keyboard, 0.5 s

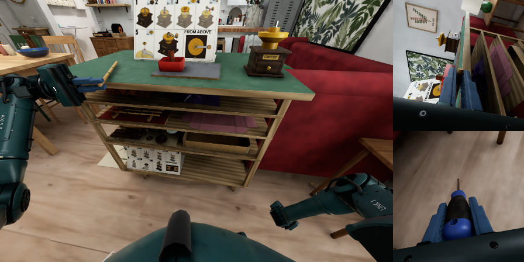R 470 772 247, 60 74 29, 43 1 -90, 33. L -291 146 393, 99 -1 16, 1 100 0, 9. Base. Head -6 40. Camera 1008, 0 64 77, 100 0 0

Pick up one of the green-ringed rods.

R> x33 L> f4 x8
